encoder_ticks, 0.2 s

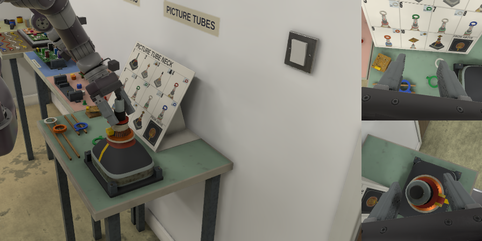R joints -43 30 61 50 137 -57 133, 441 -9 198, 28 -52 -81, -87 -49 1, 74. L joints 23 19 36 113 140 30 13, 473 284 254, 63 -8 -77, -12 -99 1, 56. Torso joints 806. Base. Camera 33 -895 690, 51 73 -46, 83 -56 3
1560,2385,2747,2622,3609,1397,3562,74,2305,2262,2454,3336,3640,2386,2196,56,806,0,0,2048

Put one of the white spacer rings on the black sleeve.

1554,2366,2728,2630,3638,1359,3557,74,2276,2292,2451,3309,3651,2348,2204,62,806,0,0,2048
